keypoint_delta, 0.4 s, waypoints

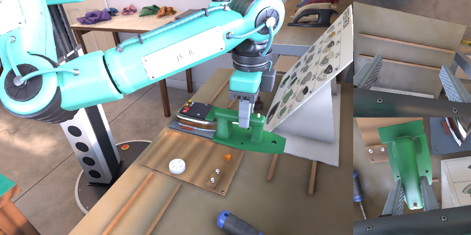R 117 310 408, 0 100 0, 45 0 89, 25. L 128 267 827, -1 100 0, 48 0 88, 91. Base. Camera 1254, -6 58 81, 99 11 0

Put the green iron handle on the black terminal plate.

R442495634502500509497500493 L500500500 B500500500
